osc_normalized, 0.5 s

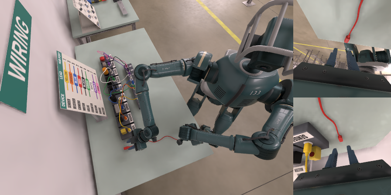R 569 -390 874, 46 -46 -76, 70 71 0, 30. L 322 -46 877, -39 46 -80, -75 -66 -1, 30. Base. Camera 630 -198 1740, -39 -26 -88, -48 88 -5

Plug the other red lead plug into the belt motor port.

[0.078, -0.103, 0.003, -0.032, -0.052, 0.014, 0.46, -0.024, -0.065, -0.023, 0.048, 0.038, -0.024, 0.46, 0.000, 0.000, 0.000]
